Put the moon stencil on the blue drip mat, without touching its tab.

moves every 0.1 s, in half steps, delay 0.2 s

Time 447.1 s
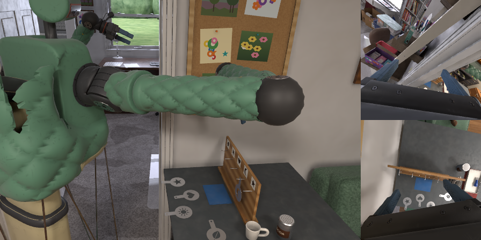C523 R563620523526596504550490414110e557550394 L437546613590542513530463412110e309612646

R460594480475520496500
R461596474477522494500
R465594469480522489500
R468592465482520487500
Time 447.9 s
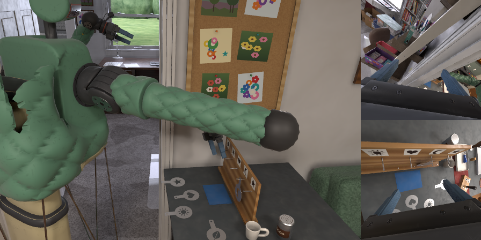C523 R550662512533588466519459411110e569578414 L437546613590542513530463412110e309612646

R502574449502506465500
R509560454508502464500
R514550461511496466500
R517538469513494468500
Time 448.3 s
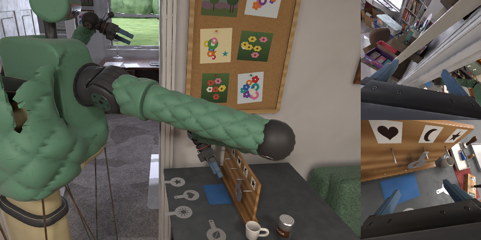C523 R550680502550578463502456410110e568587416 L437546613590542513530463412110e310612646

R516528475517492469500
R517524479519490469500
R518516485520488470500
R516512489520486472500
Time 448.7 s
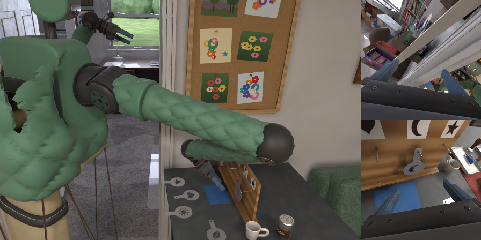C523 R554688495569567474497466406110e567589413 L437546613590542513530463412110e310612646

R515508492520484472500
R515506493522484474500
R514504498522484474500
R512500500520484476500
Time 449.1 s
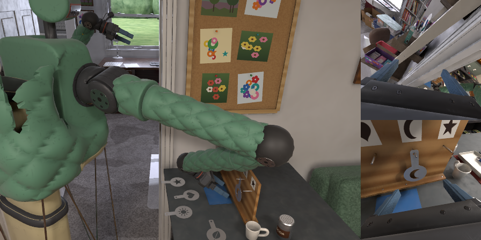C523 R558692493584554491502481402110e566589411 L437546613590542513530463412110e310612646

R509498503519484479500
R507496503516486483500
R504496501512490488500
R502496502509494492500
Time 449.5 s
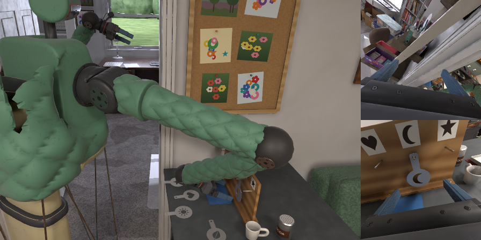C523 R561692493591541507510494401110e566589410 L437546613590542513530463412110e310612646

hold
R498496500502498498500
hold
hold
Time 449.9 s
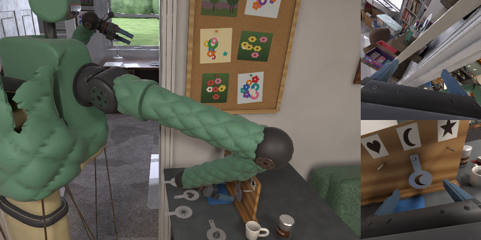C523 R562692494593535514515500401110e565590409 L437546613590542513530463412110e310612646

hold
hold
R496496499
R496494499
R496494499
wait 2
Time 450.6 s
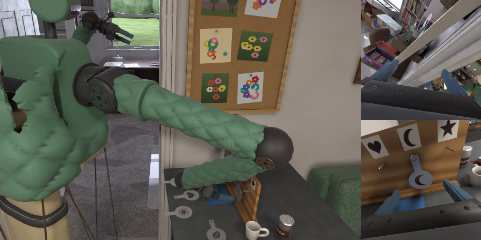C523 R562692494593534515515500401110e565590409 L437546613590542513530463412110e310612646

R506502501500502500496
R516508501
R529516503500500500494
R537520504500500500494
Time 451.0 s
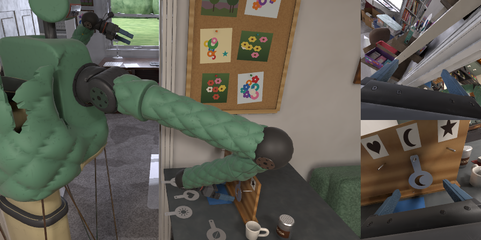C523 R563693494593534514515500401106e565590409 L437546613590542513530463412110e310612646

R537518504500500500494
R529510503500500500494
R521504503500500500496
R511500502
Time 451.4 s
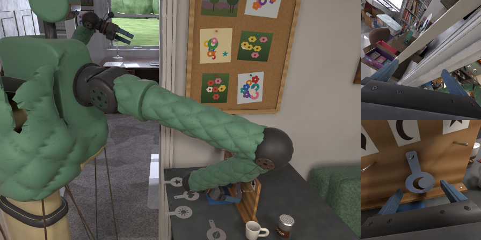C523 R571697495593534514515500401094e565590410 L437546613590542513530463412110e310612646

R504498501
hold
hold
R498496498500500500494
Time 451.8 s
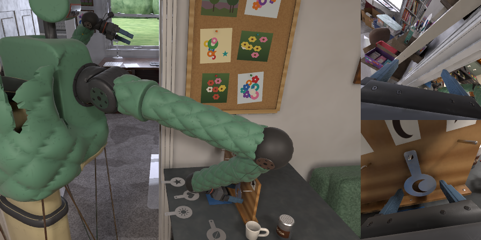C523 R574698496593534514515500401093e565590410 L437546613590542513530463412110e309612646

hold
R498496498500500500494
hold
R498498498500500498494
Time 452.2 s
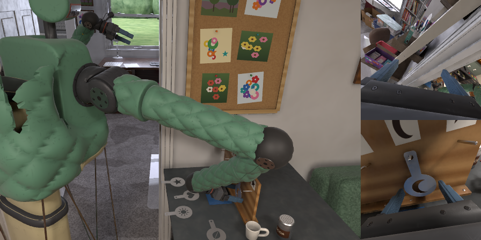C523 R574698496593534514515500401080e566590410 L437546613590542513530463412110e309612646

hold
R498498500500500500494
hold
hold
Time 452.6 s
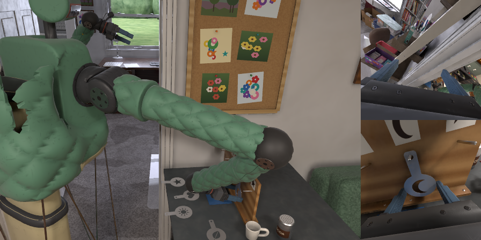C523 R574698496593534514515500401077e565590410 L437546613590542513530463412110e309612646

hold
R492496499
R488492498
R479492495
R473492494
R463492494
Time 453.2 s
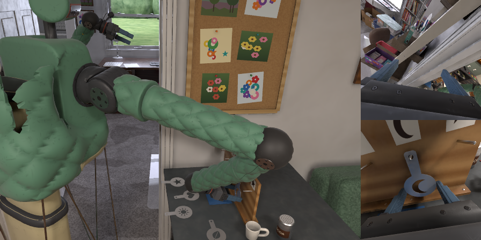C523 R573697496593534514515500401077e565590410 L437546613590542513530463412110e310612646

R457490495502502500500
R451490496507508505500e500520512
R445492501514514510500e502522514
R456492505518520513500
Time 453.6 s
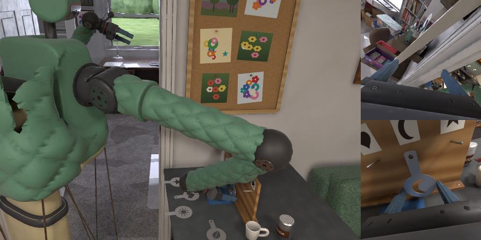C523 R566696495593534513514500401077e565592410 L437546613590542513530463412110e309612646

R469496507521522517500
R477496508523524519500
R481496509525524518500
R484496511525524518500
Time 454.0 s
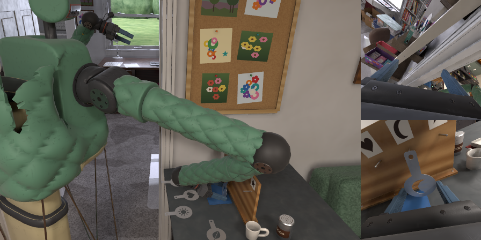C523 R557696496590542506500514401077e565595412 L437546613590542513530463412110e310612646

R485496510523524519500
R488498512523524519500
R488498512523524517500
R488498514523524519500
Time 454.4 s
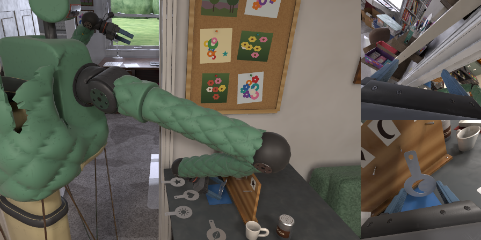C523 R554695498584554499479530407077e566595412 L437546613590542513530463412110e310612646

R490500514523524519500
R492500515523524519500
R492500515523524519500
R495498517525524518500
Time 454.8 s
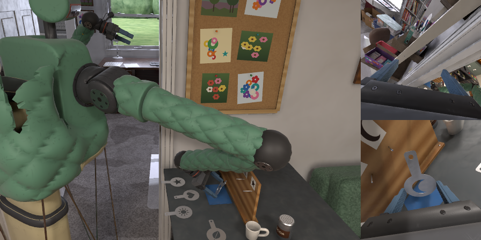C523 R552696501575566495459541419077e566593413 L437546613590542513530463412110e310612646

R494500515525524518500
R496500515523524517500
R497500517523524519500
R497502517523524519500
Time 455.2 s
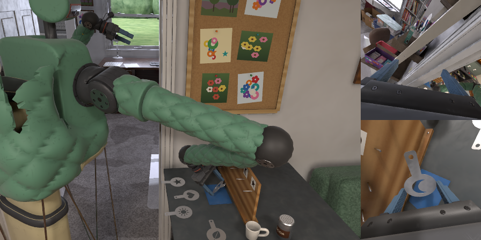C523 R551697505565576495439547437077e567590412 L437546613590542513530463412110e310612646

R496502515523524519500
R498502514523524519500
R498500514523524519500
R498502514525524518500
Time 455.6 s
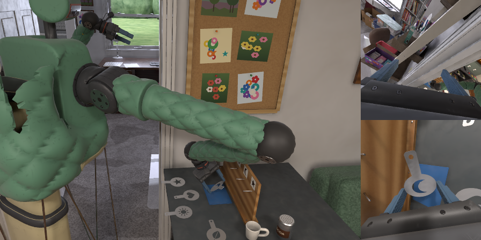C523 R551698508554584497424547455077e567586412 L437546613590542513530463412110e310612646

R498504514525524518500
R500504512525524518500
R500504512523524519500
R500502512523522517500
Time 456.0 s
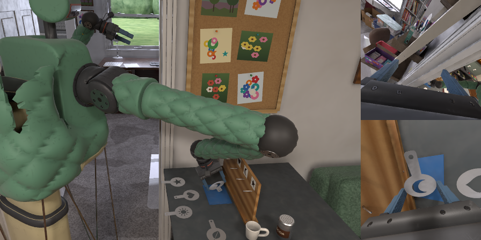C523 R551699512541591505411541481077e567580410 L437546613590542513530463412110e310612646

R502502512525522518500
R502504510525524518500
R499506508523524519500
R499506508523524519500
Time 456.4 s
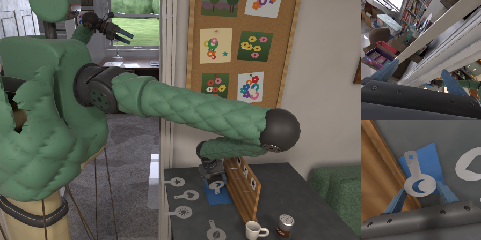C523 R551700515530594516405530504077e567575408 L437546613590542513530463412110e310612646

R501506508523524519500
R501508506523522517500
R501510506523520515500
R501510504518516511500
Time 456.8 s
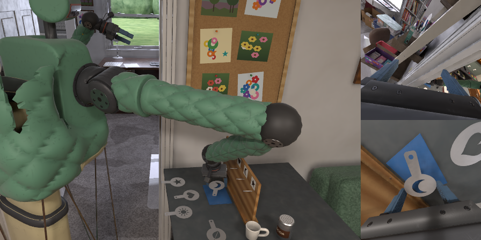C523 R552702517521594527404513526077e566571407 L437546613590542513530463412110e310612646

R500508502511512508500
R498504498505506505500
R498500498
hold
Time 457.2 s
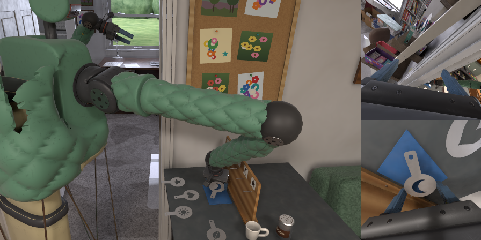C523 R553705518516591537408501539077e566570407 L437546613590542513530463412110e309612646

hold
R496502499
R496510499498498500500
R498514498
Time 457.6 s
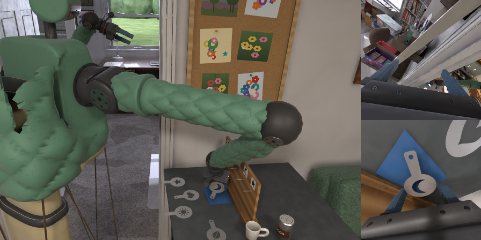C523 R553706518516591537408499539077e566570407 L437546613590542513530463412110e309612646

R498516498498498500500
R497514496
R498508498
hold
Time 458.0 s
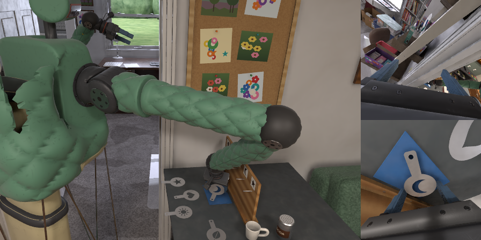C523 R553710518514592536408499538077e566573407 L437546613590542513530463412110e309612646

hold
hold
R496498499500500500518
hold
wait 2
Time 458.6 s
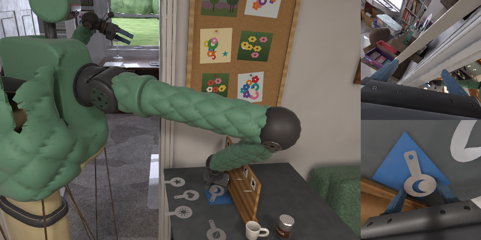C523 R553710518515592536408500538077e566574408 L437546613590542513530463412110e309612646

R498496498
R495488495
R492478491
R483462484
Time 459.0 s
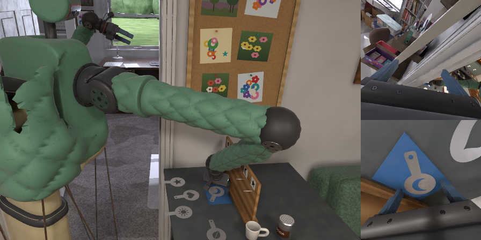C523 R553710518515592536408500538095e566574408 L437546613590542513530463412110e309612646

R474448478
R461438472
R452436469
R453444471
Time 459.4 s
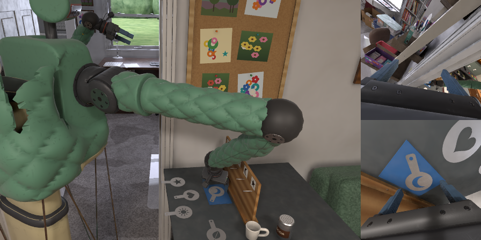C523 R550704515514592536408499538095e565566406 L437546613590542513530463412110e309612646

R460456478
R469470485
R478482491
R489490494
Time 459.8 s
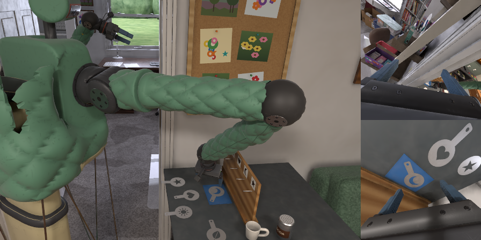C523 R541692509515592536408500538095e563554403 L437546613590542513530463412110e309612646

hold
R496496499
hold
hold
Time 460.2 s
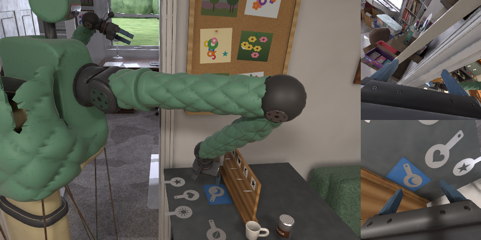C523 R538690508515592536408500538095e563551403 L437546613590542513530463412110e310612646

hold
hold
hold
hold
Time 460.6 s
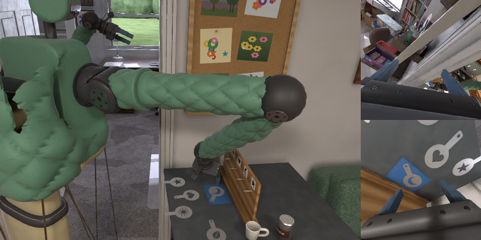C523 R538690508514592536408499538095e563551403 L437546613590542513530463412110e310612646

hold
hold
hold
hold
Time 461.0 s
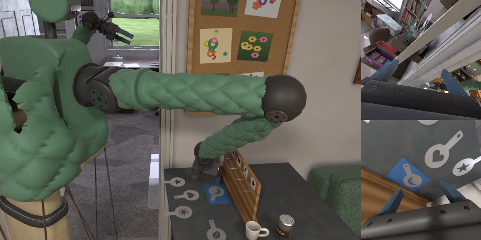C523 R538690508514592536408499538095e563552403 L437546613590542513530463412110e310612646

done
